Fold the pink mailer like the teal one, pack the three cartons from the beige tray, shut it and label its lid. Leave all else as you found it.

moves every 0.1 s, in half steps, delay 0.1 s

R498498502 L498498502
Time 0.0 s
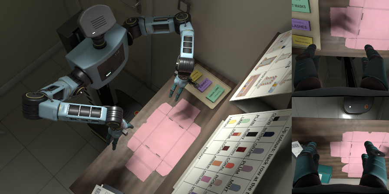C563 R462772339500600500561500579112t519434631i519566631m481566631r481434631e387706348 L539780406500600500439500421112t519566631i519434631m481434631r481566631e542737482

R498496502 L498496502
R498486502e504488500 L498488502e500488498
R498474502e504474500 L498474502e500476498
R498458502e504458500 L498458502e500460498
R498446502e504450500 L498446502e500450498
R498438502e502446502 L500438502e500444498
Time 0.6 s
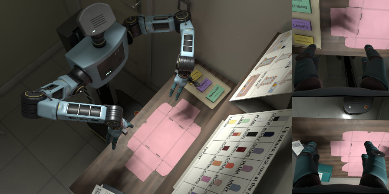C563 R462768339500600500561500579112t519434631i519566631m481566631r481434631e387703348 L539777406500600500439500421112t519566631i519434631m481434631r481566631e542733482

R500440502e504446500 L500440502e500446498
R500440502e504446500 L500440502e500446498
R500444502e504446500 L498444502e500448498
R498448502e502448500 L498448502e500448498
R498448502e502448500 L498448502e500450498
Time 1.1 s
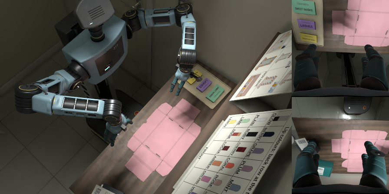C563 R462754339500600500561500579112t519434631i519566631m481566631r481434631e387689348 L539763406500600500439500421112t519566631i519434631m481434631r481566631e542719482

R498448504e502448500 L498446502e500450498
R498448502e504448498 L500448502e500450498
R498446502e504446500 L500446502e500448498
R498446502e504446498 L500448502e500448498
R498446502e504446500 L498446502e500446500
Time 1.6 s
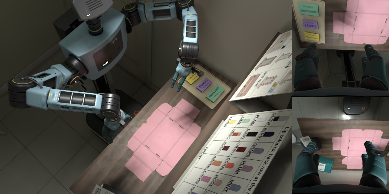C563 R462745339500600500561500579112t519434631i519566631m481566631r481434631e386680348 L539753406500600500439500421112t519566631i519434631m481434631r481566631e542711482

R498448504e504448498 L498448504e500448500
R498448502e504448500 L498448504e500448500
R498450502e504448500 L498450502e500450498
R500454502e504450498 L498454502e500452498
R500462502e506452496 L498462502e502456498
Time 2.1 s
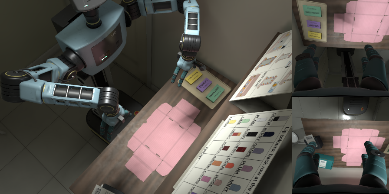C563 R462733339500600500561500579112t519434631i519566631m481566631r481434631e386669348 L539742406500600500439500421112t519566631i519434631m481434631r481566631e542699482

R498474502e504466496 L498476502e502470500
hold
hold
hold
B499499500
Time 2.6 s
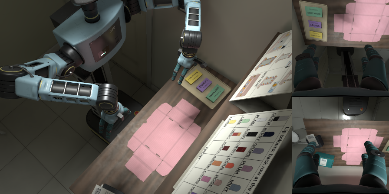C563 R462729339500600500561500579112t519434631i519566631m481566631r481434631e387663348 L539737406500600500439500421112t519566631i519434631m481434631r481566631e542693482

B494492497
R498498504 B485480492
B476467488
B472461485
B472462486
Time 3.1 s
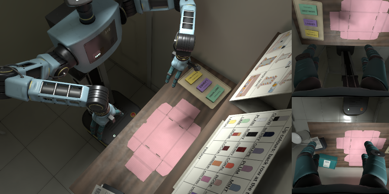C563 R446728335500600500564500577112t519434631i519566631m481566631r481434631e369663345 L525737399500600500436500423112t519566631i519434631m481434631r481566631e529693475

L494496498 B478471489
B489485494
hold
hold
hold
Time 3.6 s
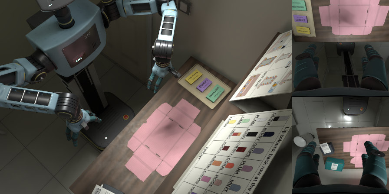C563 R433728331500600500565500576112t519434631i519566631m481566631r481434631e359662344 L513737394500600500435500424112t519566631i519434631m481434631r481566631e520694470

hold
hold
hold
hold
hold
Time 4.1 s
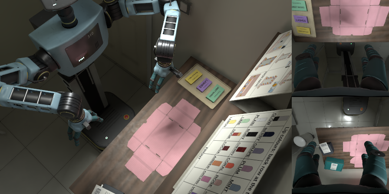C563 R433728331500600500565500576112t519434631i519566631m481566631r481434631e358663344 L513736394500600500435500424112t519566631i519434631m481434631r481566631e521693470

hold
hold
hold
hold
hold
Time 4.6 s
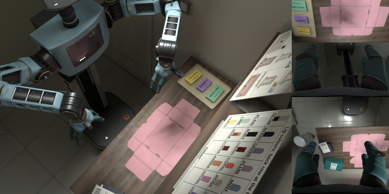C563 R434728331500600500565500576112t519434631i519566631m481566631r481434631e359663344 L514737394500600500435500424112t519566631i519434631m481434631r481566631e521693470

R500500504506502496500
R507502508517508487500e489512493
R513504511532518476500e475526488
R521500513547528461500e461540483
R531492510563536448500e448558477
